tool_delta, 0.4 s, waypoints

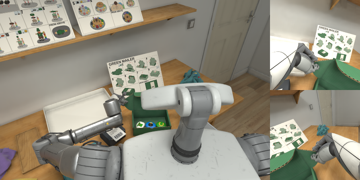R 236 784 888, -61 67 42, 59 4 80, 0, tips 17 43 134, 25 58 136, 7 60 135, -11 56 132. L -72 783 874, 57 67 47, 66 -4 -75, 0, tips 17 -43 134, 25 -58 135, 7 -59 137, -11 -52 131. Base. Camera 1780, -1 62 78, 100 2 0

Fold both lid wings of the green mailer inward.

R511455514474500523500t499509497i499495498m499495498r500496499 L510544514527500477500t500492497i499503499m499510495r500500500 B500500500
